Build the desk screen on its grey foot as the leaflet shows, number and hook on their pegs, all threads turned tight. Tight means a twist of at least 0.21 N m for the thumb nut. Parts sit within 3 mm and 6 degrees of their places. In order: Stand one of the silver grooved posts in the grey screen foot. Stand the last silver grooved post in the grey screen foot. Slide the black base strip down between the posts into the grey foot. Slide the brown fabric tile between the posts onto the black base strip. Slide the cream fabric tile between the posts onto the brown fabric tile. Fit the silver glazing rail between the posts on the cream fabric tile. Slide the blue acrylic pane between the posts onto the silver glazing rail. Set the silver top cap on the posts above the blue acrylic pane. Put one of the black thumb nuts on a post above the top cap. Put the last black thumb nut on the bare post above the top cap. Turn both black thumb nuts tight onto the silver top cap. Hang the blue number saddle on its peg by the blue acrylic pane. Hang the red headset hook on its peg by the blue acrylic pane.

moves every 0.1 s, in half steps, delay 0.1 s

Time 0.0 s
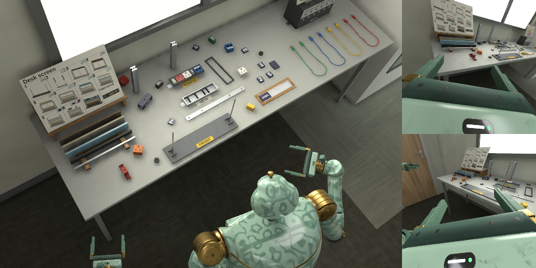C562 R630919438403507524522476595110e682944357 L431931346491508599600504509110e502918264

hold
L502500501
L503500508501502498500
L506500521503504497500
L509500535504508495500
L516500549505512494500e485520524
L523498562509514492500
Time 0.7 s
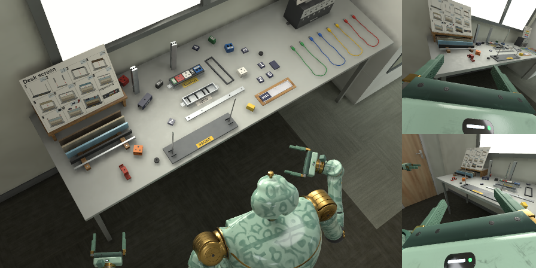C562 R630919438403507524522476595110e682944357 L432931352495506600600501505110e499920267

L529494576511518491500
L536490587509522489500e472526542
L542484595509524489500e467528550
L550476601509528489500e463526558
L556468607509530492500e456520563
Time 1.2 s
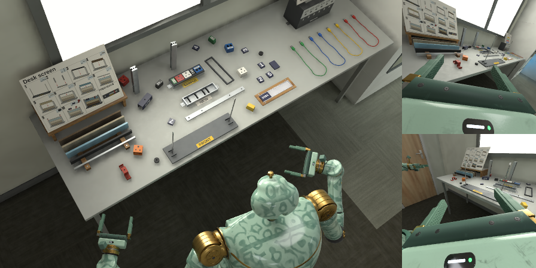C562 R629919438403507524522476595110e682944357 L441929374514497599599493486110e491927279

L563460608508532494500e454516568
L570452609507536495500e451510574
L575444605503536497500e449502577
L581438599500538500500e449494580
L583434591499538504500e449484580
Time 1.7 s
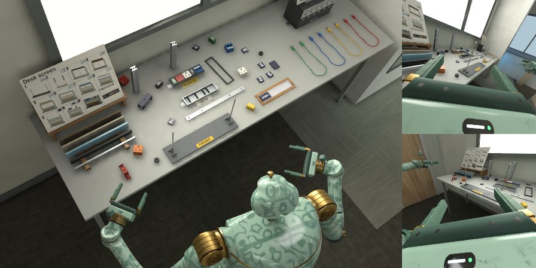C562 R629919438403507524522476595110e682945357 L459917402543490590589489456110e478929299

L582434579495536509500e449472577
L581434568492534512500
L580434557491530516500
L574438546490526518500
L563444537487522521500
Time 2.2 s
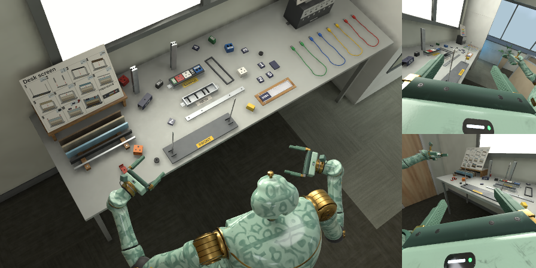C562 R629919438403507524522476595110e682944357 L480900421569500572572494431110e466919318

L553450528483518522500e461432548
L544454520483514525500e463426539
L533460510483508525500e468426528
L522466506483504525500e473426519
L510470501482500524500e478428510
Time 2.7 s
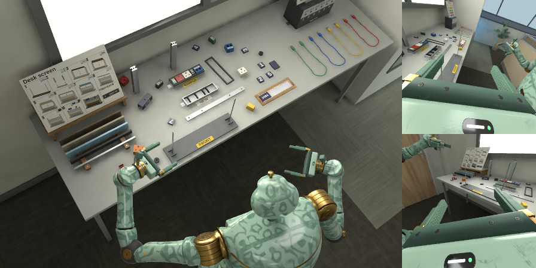C562 R630919438403507524522476595110e682945357 L492888427575525561563497423110e457901328

L498470496483494522500e482430503
L491474492484490521500e487436494
L484476491486488519500e489440491
L478478489487488515500e493448486
L475480486488486514500e495452482
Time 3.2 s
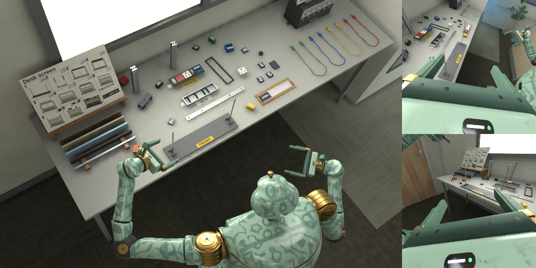C562 R630919438403507524522476595110e682944357 L490882426565547560569498427110e454885327

L472482486489484512500e497458479
L473484485491484511500e498466477
L475484486492486509500e500472479
L475488486493486508500e500478479
L478488486495488506500e500482484
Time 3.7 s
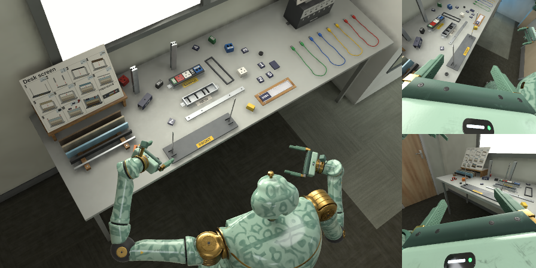C562 R630919438403507524522476595110e682944357 L483878422552558563578499437110e453876321

L479490487496488505500e500486484
L484492491497490503500e501488490
L488494492499492502500e501492490
L492496493499496502500
hold
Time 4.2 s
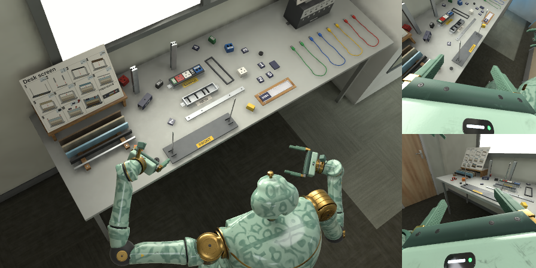C562 R630919438403507524522476595110e682945357 L479876420544561566583500444110e453874318

hold
L500498500
hold
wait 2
R504510517497502497460
R508524539494502492460
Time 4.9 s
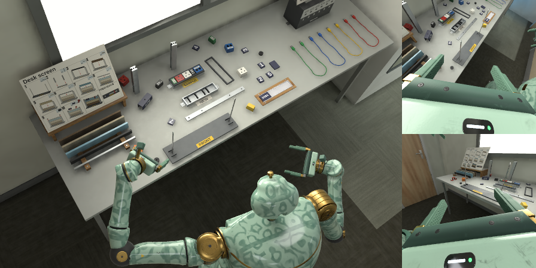C562 R630920439403508525522477595098e683945358 L478875420544561566583500444110e453873318

R513538561491504486460
R515548577488504484486
R517554587485506481500
R518556590486506480500
R518558592484508478500e514480578
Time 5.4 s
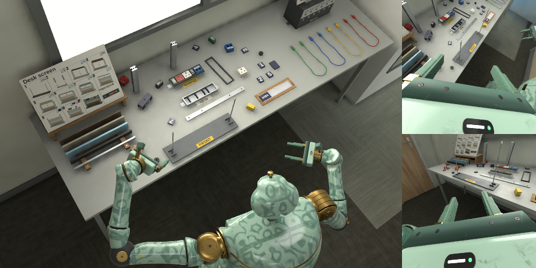C562 R634932459407524526523484596056e690941375 L478875420544562566583500444110e453873318

R519558591484508478500e508478579
R520556589486506480500e504474578
R519554585487506481500e501474575
R515544568489506482500e496478563
R511532552491506486500e495484546
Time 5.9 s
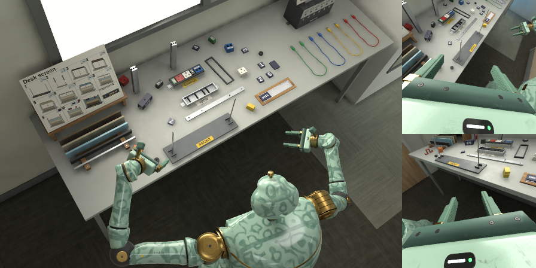C562 R638946481413542526526492596056e690935394 L478876420544562566583500444110e453873318

R508516528
hold
hold
hold
hold
hold
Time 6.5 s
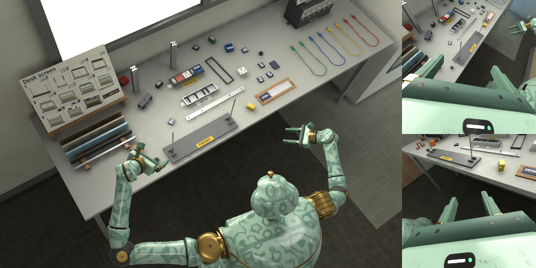C562 R639948485415545527527493596056e690933397 L478875420544562566583500444110e453873318

R500492500e520476501 L501494498
R498478499e551434502 L503480497e501500508
R501466498e563402504 L501466496e501500514
R503468497e552400508 L500466497e504496514
R503478500e537418509 L499476502e504498514
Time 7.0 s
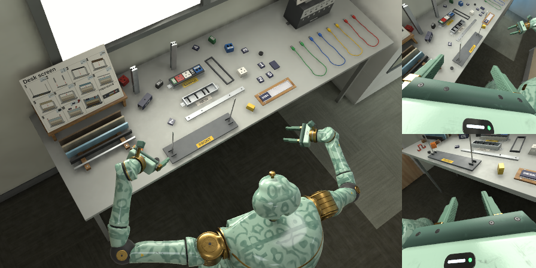C562 R639942485415545527527493596056e700917398 L478870419544561566583500444110e454873320

Re523450510 L500494503e502506513
hold
L500500500
hold
hold
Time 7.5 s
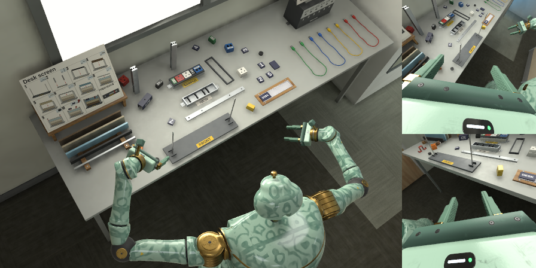C562 R639942485415545527527493596056e703911400 L478869420544561566583500444110e454873322

hold
B501499502
B504498504
B506496506
B508495508
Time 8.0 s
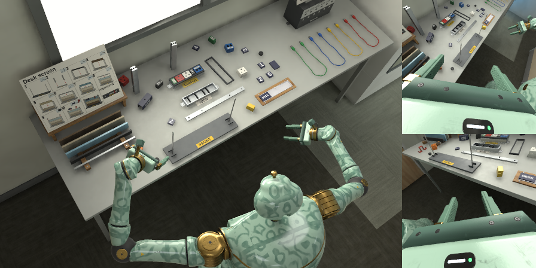C562 R638942487415545526526493596056e703911402 L478869420543561566584500445110e454873322

B510494510
B512493512
R500500500 B514491514
B516490517
B518489519
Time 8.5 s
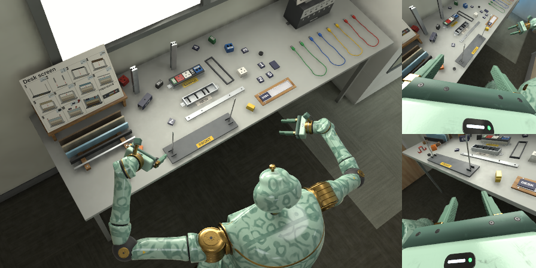C562 R632942496414545522522493597056e700911415 L475869422540561568586500449110e456873323

B520488520
B522487522
R500500500 B523486524
B524485525
B526484527
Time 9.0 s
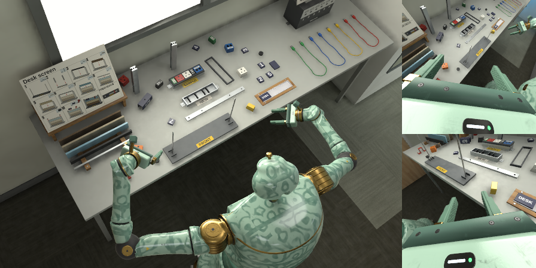C562 R619942512412545515514493599056e695911436 L469869425534561571590500456110e459873325

B528484528
B529483529
B529483530
B530482531
B531482531
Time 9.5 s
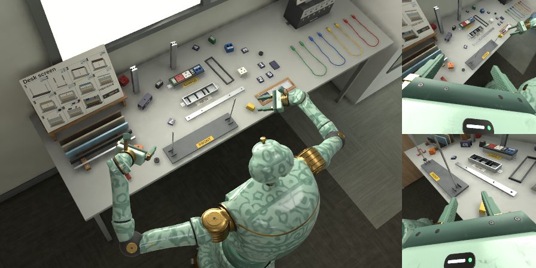C562 R602942530411545506503493600056e684911463 L462869428526561574594500466110e462873327

B532481532
B532481533
B532481533
B532481533
B533481533
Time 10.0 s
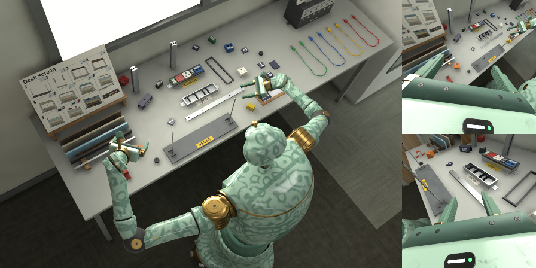C562 R580942549411545495491493599056e670911492 L453869431517561577597500478110e465873331

B532481533
B532481532
B531481532
B531482531
B530483530
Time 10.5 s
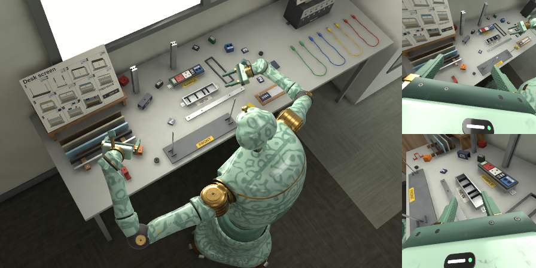C562 R556942564412545485480493598056e652911518 L444869432508561578599500489110e468873334

B529483529
B528483529
B526484527
B525485526
B523486524
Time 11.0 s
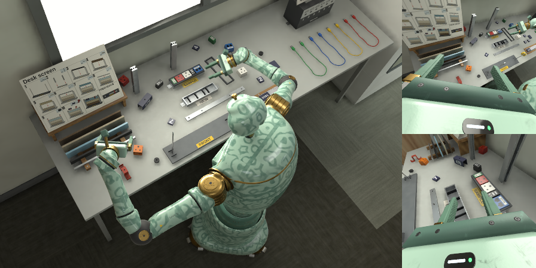C562 R535942575414545476470493595056e635911539 L436869433500562579600500499110e470873338

B522487523
B520488520
B519489519
B517490517
B515491515
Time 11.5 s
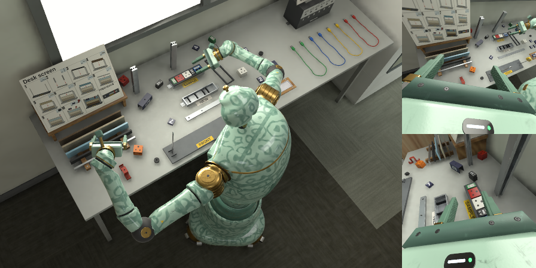C562 R518942582416545470463493593056e621911554 L430869432495562579600500507110e471873340

B512492513
B510493511
B508494509
B507496507
B504498504
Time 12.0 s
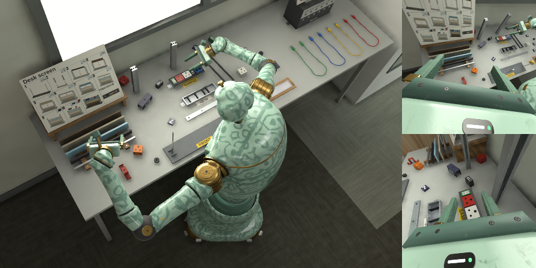C562 R510942585417545467459493591056e613911560 L428869432492562578599500510110e472873341

B502499502
hold
hold
hold
hold
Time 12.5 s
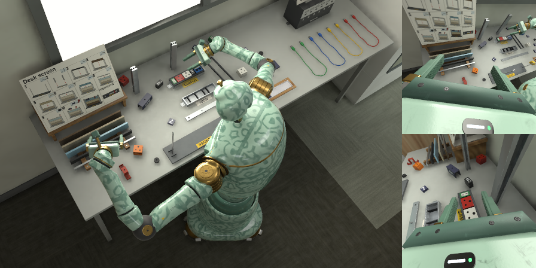C562 R509942585417545466459493591056e613911561 L427869432491562578599500511110e472873342

R497512519500502494500
R492526543501504487500
R486540565502506483500
R484548576501508480500
R486544570501508480500
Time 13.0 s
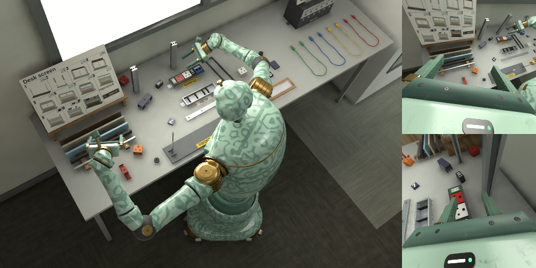C562 R506949597421554469462498593056e602910564 L427869432491562578599500511110e472873342

R490534557502506483500
R494518532501504490500
R498506511
hold
hold
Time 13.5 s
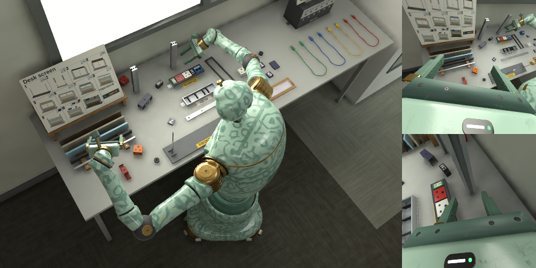C562 R505954605425560472465501594056e592909566 L427869432491562578599500511110e472873342

hold
R481510497503500500500
R461520493503498500500
R448524487
R445524484
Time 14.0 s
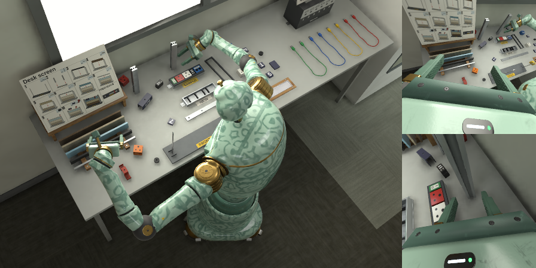C562 R498957604425560472464500593056e586910565 L427869432491562578599500511110e472873342

R449524482
R458520484
R475512489
hold
hold
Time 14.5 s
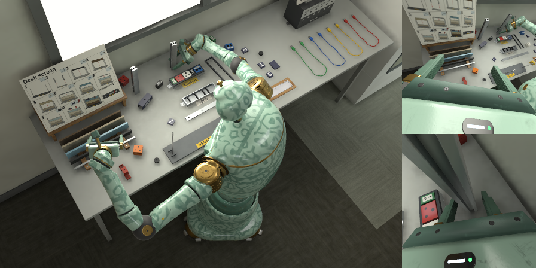C562 R489962601425560472464500593056e577912563 L427869432491562578599500511110e472873342

hold
hold
hold
R500498500502500501460
R500498500502500501460
R500498500500500500462
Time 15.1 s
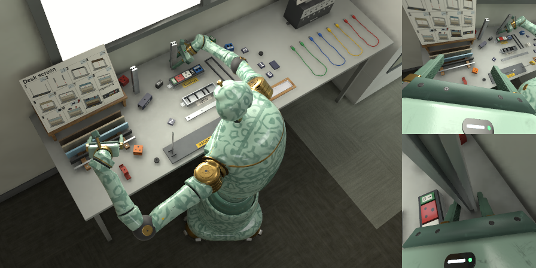C562 R489962601425560472465499593025e578912563 L427869432491562578599500511110e472873342

hold
R501486498
R501464496
R504442483500494500500
R508428454500484500500
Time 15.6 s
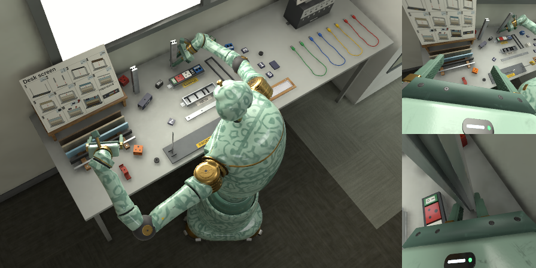C562 R490955599426561471463499593025e581911565 L427869432491562578599500511110e472873342

R511422430499478502500
R512422413499474502500
R515422407497470500500
R513426406497468500500e523484507
R515428404497470500500
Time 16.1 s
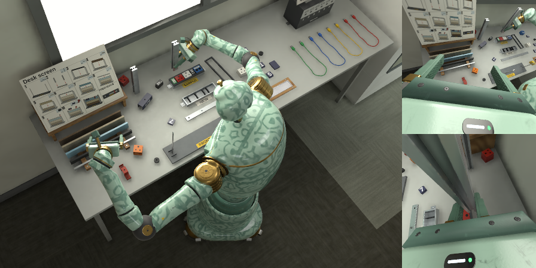C562 R493936578434561456443499582025e592906568 L427869432491561578599500511110e472873342

R514432401497470500500
R516436400500470500500
R516440397499470502500
R517444395497470500500
R518446397497470500500
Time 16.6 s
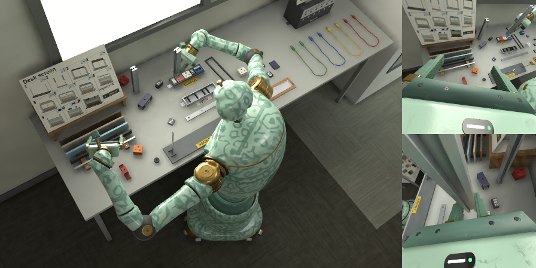C562 R496921552448561440424499565025e594902569 L427869432491562578599500511110e472873342

R516454408498474499500
R512464428500480500500
R507476453499486502500
R504488477
hold
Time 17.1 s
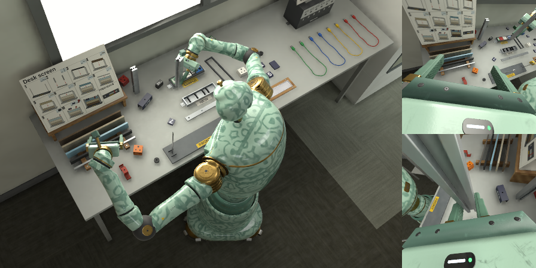C562 R499914536458561433415499553025e591901570 L427869432491562578599500511110e472873342

hold
hold
B499500497
B496502489
B491504477
B485506465
